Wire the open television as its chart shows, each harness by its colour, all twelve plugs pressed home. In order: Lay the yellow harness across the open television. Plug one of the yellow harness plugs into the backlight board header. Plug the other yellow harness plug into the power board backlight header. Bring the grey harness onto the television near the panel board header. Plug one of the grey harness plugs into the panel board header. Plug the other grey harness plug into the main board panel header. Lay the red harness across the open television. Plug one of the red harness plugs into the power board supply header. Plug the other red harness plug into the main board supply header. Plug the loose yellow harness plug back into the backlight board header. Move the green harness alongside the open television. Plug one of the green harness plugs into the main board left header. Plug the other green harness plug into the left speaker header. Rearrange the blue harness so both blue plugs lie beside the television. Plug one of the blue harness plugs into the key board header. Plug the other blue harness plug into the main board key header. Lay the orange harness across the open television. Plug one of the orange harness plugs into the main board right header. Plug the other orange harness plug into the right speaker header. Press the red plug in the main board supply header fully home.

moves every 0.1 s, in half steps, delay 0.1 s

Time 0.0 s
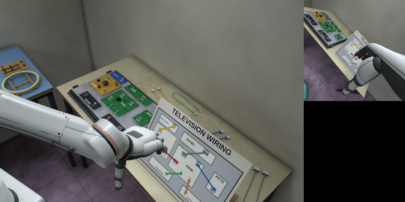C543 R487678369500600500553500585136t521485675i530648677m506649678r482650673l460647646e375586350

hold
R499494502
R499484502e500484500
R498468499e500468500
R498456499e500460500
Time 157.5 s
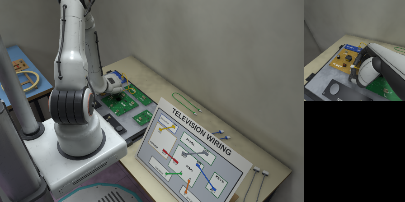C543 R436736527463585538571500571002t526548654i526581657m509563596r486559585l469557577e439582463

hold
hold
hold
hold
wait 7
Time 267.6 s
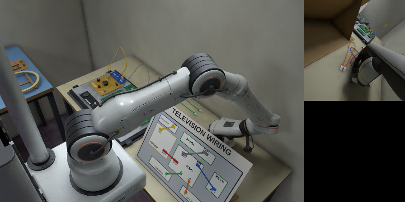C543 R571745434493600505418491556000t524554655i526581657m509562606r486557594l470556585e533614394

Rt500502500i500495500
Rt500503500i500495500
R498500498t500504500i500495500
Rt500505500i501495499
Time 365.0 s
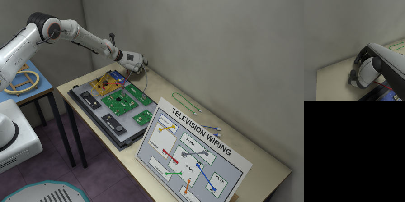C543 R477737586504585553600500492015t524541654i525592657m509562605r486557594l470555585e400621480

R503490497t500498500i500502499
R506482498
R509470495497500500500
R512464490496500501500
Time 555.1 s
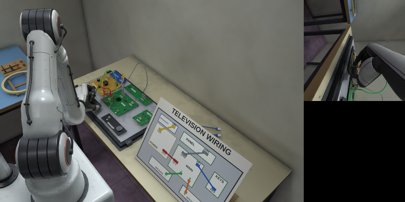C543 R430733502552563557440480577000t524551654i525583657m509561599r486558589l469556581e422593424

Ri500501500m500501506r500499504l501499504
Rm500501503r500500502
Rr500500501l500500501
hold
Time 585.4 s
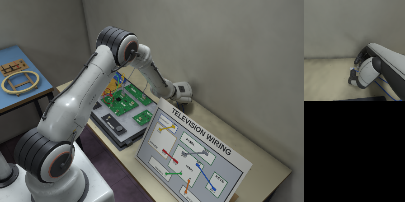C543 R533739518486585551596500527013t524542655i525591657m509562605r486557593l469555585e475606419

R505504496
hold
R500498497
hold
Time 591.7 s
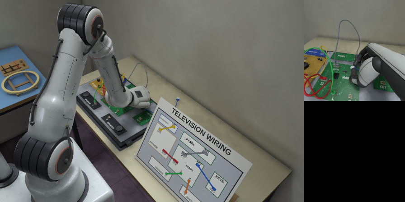C543 R476733502473585546586500550002t524549655i526580657m509564590r486561580l469559572e452585414

Rm500499504r500499504l501499504
Rm500499504r500499503l501499503
R500500500
Rm500500503r500499502l501499501
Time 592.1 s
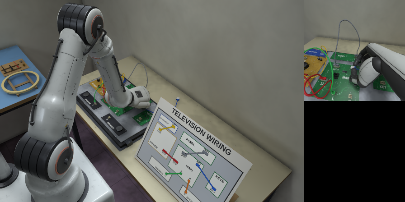C543 R476733502473585546586500550001t524549654i526581657m509562594r486560584l469558576e452586414

hold
R500502497
R500508497
R502510496
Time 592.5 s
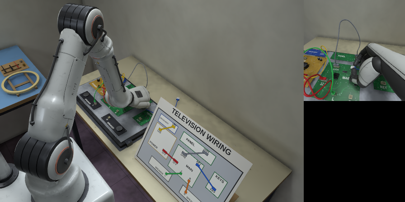C543 R476733502473585546586500550001t524549654i526581657m509562596r486559585l470557577e453586415

R500512494
R500514494
R500516494
hold
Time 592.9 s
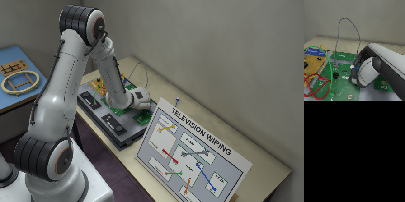C543 R476735502473585546586500551001t525549654i526581656m509562596r486559585l470557577e453588416

R499508496
hold
hold
Ri501496499m500500501r500500501l500500501
R499502496t500506499i501494498m500500499r500500499l500501500
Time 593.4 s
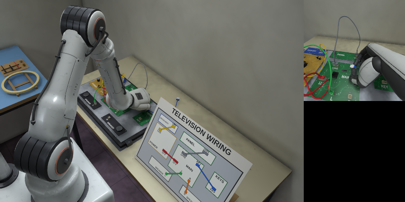C543 R476736502473585546586500550002t525549654i526581657m509562596r486559585l470557577e453588416

Rt500508498i501492497m500501497r499501497l500501498
Rm500500496r499501496l501501497
Rm500500496r500501496l501501497
Rm500501496r500501497l500501497
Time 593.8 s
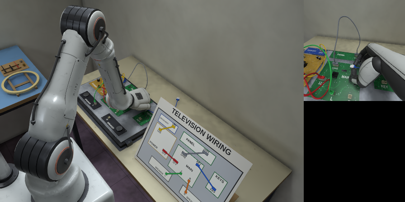C543 R476736502473585546586500550001t525549654i526581657m509563593r486560583l469558575e453588416

R500500497
R500494497
R500486497
R502476490500496497500t501506498i501493497m500500499r500501499
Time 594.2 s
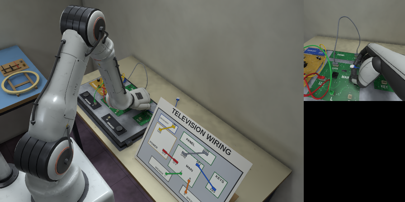C543 R476735502473585546586500550002t524549654i526581657m509564590r486560580l469559573e453587415

R509468479499492490500t501504499i501495498
R516468463497486481500i501496498m500500501r500500501l501500501
R521472451495480475500m500499503r500499502l501500502
R520480449493474467500
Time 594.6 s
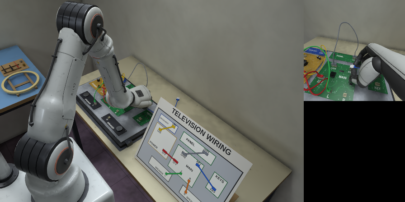C543 R478730497477587543583494556002t524549655i526581657m509564589r486561580l469559573e453583411

R515488453492468460500i501495497
R510492465491466455500t501506498i501494497m500501499r499501499l501500499
R505494478491464452500i501493497m500501498r499501498l500500499
R501496483491462452500t501507497l500500498
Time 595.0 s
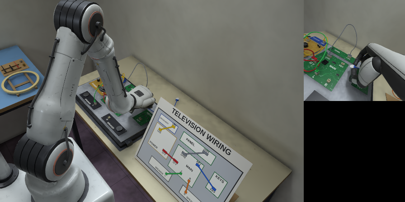C543 R484727487500594534559473576002t524549655i526581657m509563591r486560581l469559574e454579406

R501496483491462452500t501508497i502492496
R501496483491462452500m500500499r500501499l501501499
R500496484491464452500i501492496
R500496484491464452500
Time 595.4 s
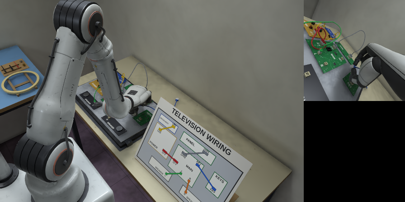C543 R485726483526592531523464590002t524549655i527581657m509564590r485561580l469559572e454579406

R500496484491462452500
R501498483491462452500
R503500482491464452500
R500500479490462451500
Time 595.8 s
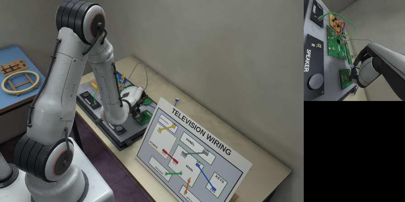C543 R487725481550579535483469593002t525549655i526581657m509564589r486561580l469560572e456581407

R500500479491462452500
R500502479491464455500
R500506479491468458500
R500508482493474467500
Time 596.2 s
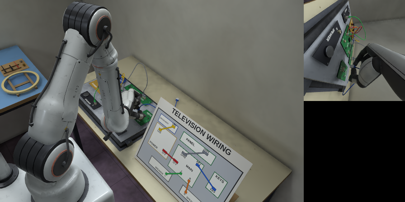C543 R487725477564561547449489585002t525549655i526581657m509564589r486561580l469560572e460583408

R503510487496482477500
R501512492497490487500
R499512496499496496500t500506498i501493497r500500499
Rt500504499i501495498
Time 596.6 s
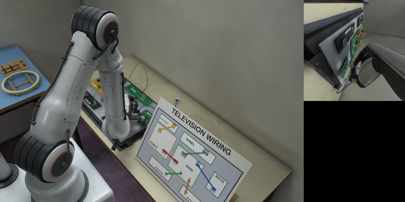C543 R488727475567552553438500579002t524549655i526581657m509564589r486561580l469560572e463586410

Ri501496498m500500502r500499501l501499501
Rm500499503r500499502l501499502
Rm500499503r500499503l501499503
hold
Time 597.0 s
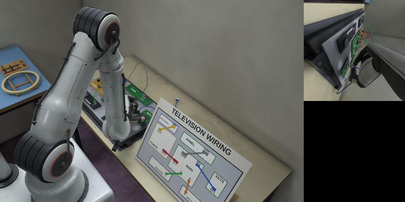C543 R488727475567552553438500579002t524549655i526581658m509563592r486560581l469559573e464587410

hold
R503502497507498499500t501506497i501494497
R505504496513496500500i501493497m500501499r500500498l500500499
R506506495516496500500t501507497i501493496m500501498r500501497l500501498
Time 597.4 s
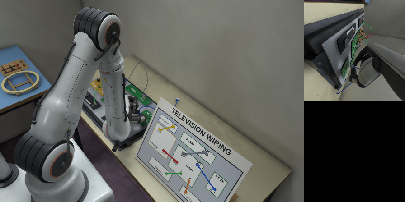C543 R488728475567550555437498578002t524549655i526581657m509563592r486560583l469558575e467589411

R505506496516496500500m500501497
R502506496t501508497i502492496
R500504497t501509496i502491495
Rt501506498i501494497r499500499l500500499
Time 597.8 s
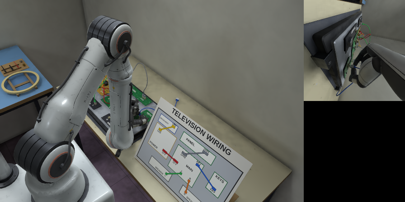C543 R489729475565546560436491576002t524549654i526581657m509564589r486561580l469559573e471595413

hold
hold
R502500499500498503500t500507497i501493496
R502502499498498504500t501507497
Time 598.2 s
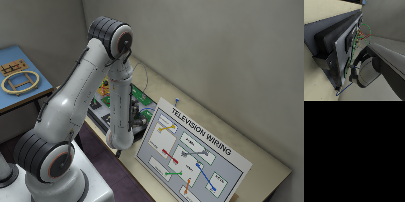C543 R489729475565546561436491576002t525549655i526581657m509564589r485561579l468559572e472595413

R502502499498498504500
R500502497i501492497
R500504497
Rt501508497
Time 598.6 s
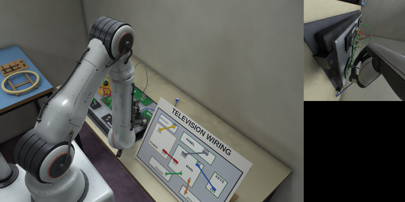C543 R489730475563548561435490575002t524549654i526581657m509564589r485561579l468559572e472595412

Rt501509496i502490495
R500502497t501511496i502488494
Rt502512495i503487493
Rt503513495i503486493
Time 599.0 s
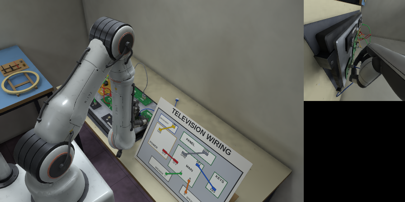C543 R489730475563548561435490575001t523550654i526581657m509564589r485561579l468559572e472595412

Rt503514494i503484492
hold
hold
hold
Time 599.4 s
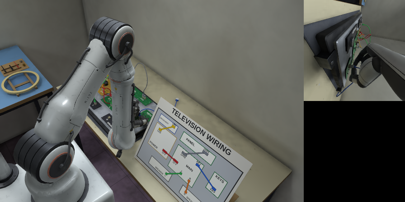C543 R489730475563548561435490575001t524550654i526581657m509564589r485561579l468559572e472595412

R499502496
hold
hold
hold
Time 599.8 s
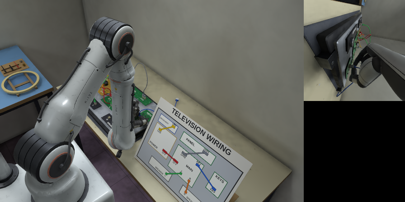C543 R489731475563548561435490575001t524550654i526581657m509564589r485561579l468559572e472595412

R500504497501500502500t504521490i505478487l501500501
R502506499504500502500t505525487i506475484
R503510497505502503500t505526486i505474483l501500500
R503512497505502503500
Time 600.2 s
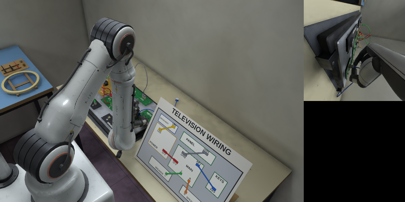C543 R489731475563547562435488575000t523550654i526580657m509564589r485561580l468559573e474597413

R503514497504500505500
R503516497504500505500
R503516497505500503500
R502518499
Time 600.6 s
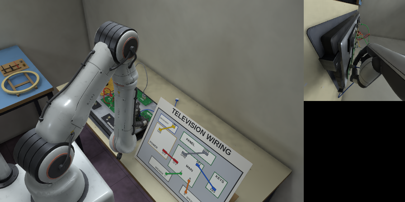C543 R489732475561547563436484575000t521551653i527581657m509564589r485561580l469559572e476600413

R502516499
hold
hold
R503512500501500502500
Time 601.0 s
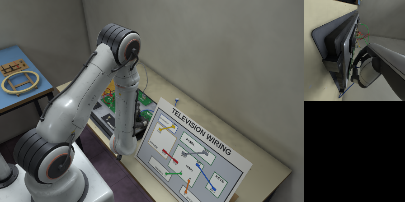C543 R489732475561547564436482575000t519551652i527581657m509564589r485561580l469559572e477601414

R504512502
R507514502501500502500
R507514502504500502500
R507516502504500502500
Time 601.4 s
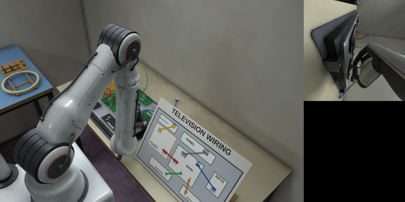C543 R489733475560547564436481574000t520551652i527581657m509564589r485561580l469559572e478602414

R505514503504500502500
hold
hold
R503508500t507520492i503479488
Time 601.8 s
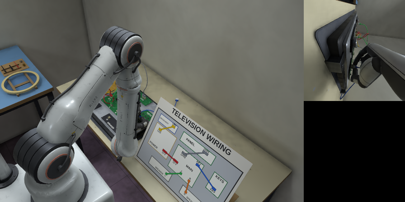C543 R489733475560547565436478574000t519551652i527581657m509564589r485561580l469559572e479603414

R500502497499500498500t502507498i501492497
R500500497493500495500t500499500i501500500
R502496499489500491500t500498499i501501499
R502496499492500491500t500498499i500501499
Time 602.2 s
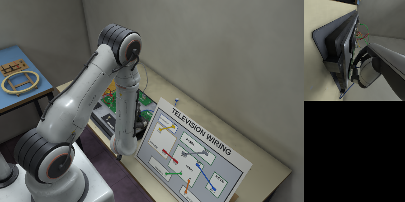C543 R489733475561548563436484575002t519550653i527583657m509564589r485561580l469559572e476599413

R502496499t500498499i500501499
R500496497t501494501i499506500m500499502r500499502l500499502
Rt503494502i498507500m500499508r500498506
Rt504496502m500497510r500498505l501497507
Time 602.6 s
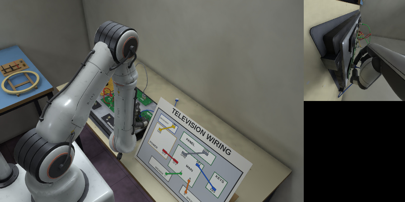C543 R489732474562547562435487575010t520544653i526588657m509563592r485559582l468558574e475598413

Rt503500501i499501500m500498510r500498509l501499504
R499498498t502500501i499500500m499500508l501498507
R495496497r500499507l501499506
R491490492r500500503l502498504
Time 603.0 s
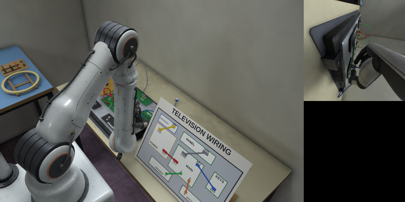C543 R489732474562547562435486575011t524543655i525590657m509562604r485557592l469556582e475598413

R483480489503504503500m500500502r500500502l501500502
R475470489504508507500l501500501
R475468495507514515500
R480468504512522521500
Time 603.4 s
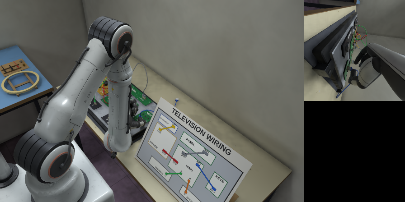C543 R484727473563550560441480578012t524543655i524591657m509561605r486557594l470555584e469594413

R487476513516532528500
R492480522520540536500
R495484528522542539500
R496484529524544538500
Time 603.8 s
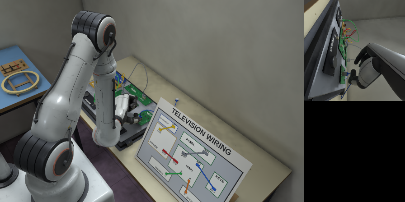C543 R482723477563560550472457586012t524543655i524591657m509561605r486557594l470555584e456592419

R500482528525546539500
R502482527525544539500
R510480528525544539500
R520478527523546540500
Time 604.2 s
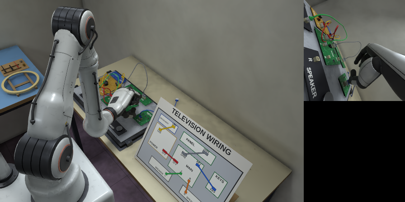C543 R482720482558569543511441580012t524543655i524591657m509561605r486557594l470555584e445590421

R533474527523546540500
R542472525525546542500
R547478525523544543500
R550484526523544543500
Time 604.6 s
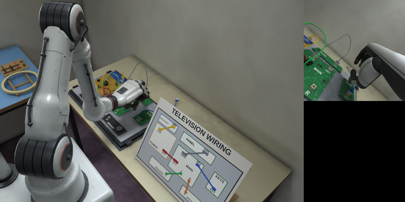C543 R490715489545581538560441554012t524543655i524591657m509561605r486557594l470555584e440583415

R557496525523546543500
R563506525523546540500
R569518523523544540500
R572524520522544542500
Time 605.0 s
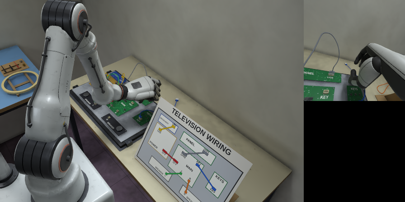C543 R501716495533586540587456524012t524543655i524591657m509561605r486557594l470555584e443583414

R575526524522542542500
R573530525521540537500
R570534527517534530500
R567538530514526522500
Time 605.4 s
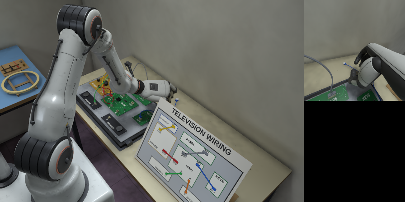C543 R518724502518586547598486487012t524543655i524591657m509561605r486557594l470555584e453589418

R564542533510518518500
R562546534507512512500
R553546529506510508500
R541544518504508505500
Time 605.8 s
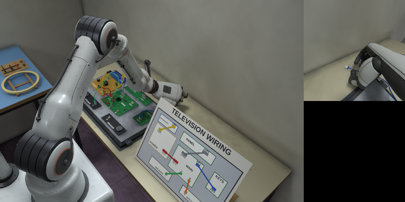C543 R529733509514585550597497477012t524543655i524591657m509561605r486557594l470555584e460598422

R523532509503504503500
R513522503
R504510499
hold
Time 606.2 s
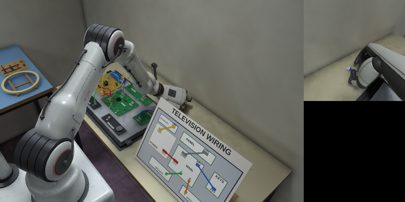C543 R534740511513585551597500474012t524543655i524591657m509561605r486557594l470555584e464606425

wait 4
R500498497
hold
hold
R499500498
R497502503
R497502505
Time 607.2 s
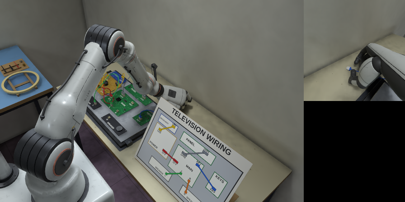C543 R534740511513585551597500474012t524543655i524591657m509561605r486557594l470555584e464607426

R501502507
R502504506
R502504506
R501504507
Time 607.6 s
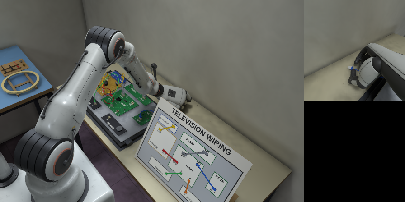C543 R534742513513585551597500474012t524543655i524591657m509561605r486557594l470555584e464608426

R501504507
R502504506
R502502506
R502502506
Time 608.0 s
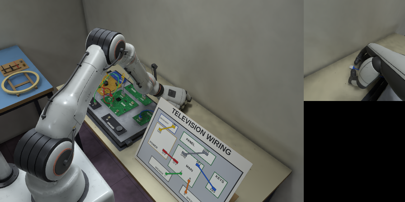C543 R535743515513585551597500474012t524543655i524591657m509561605r486557594l470555584e465611428

R501504502
R499504498
R500502497
R500498497
